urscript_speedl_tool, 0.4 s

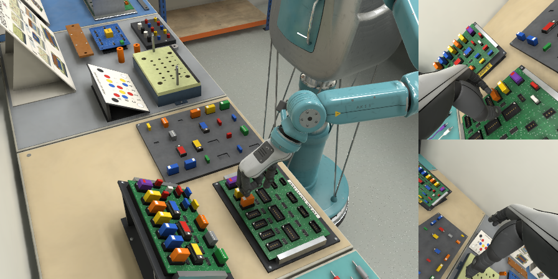R -4 387 962, 0 100 0, -91 0 -42, 96, tips 15 -12 123, 21 106 124, 4 106 125. L 117 714 631, 10 99 5, 90 -11 42, 20, tips 15 -22 124, 15 -72 125, 6 -43 73. Base. Camera 780, 1 67 74, 100 -1 0

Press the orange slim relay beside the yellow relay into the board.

speedl(in_tool([0.000, 0.000, 0.000, 0.00, 0.00, 0.00]), a=5) # right
rq_move(0) # right
set_thumb([0.000, 0.000, 0.000]) # right
set_index([0.000, 0.000, 0.000]) # right
set_middle([0.000, 0.000, 0.000]) # right
speedl(in_tool([-0.007, 0.003, 0.045, 0.00, 0.00, 0.00]), a=5) # left
rq_move(202) # left
set_thumb([0.000, 0.000, 0.000]) # left
set_index([0.000, 0.000, 0.000]) # left
set_middle([0.000, 0.000, 0.000]) # left
set_base([0.000, 0.000, 0.000])
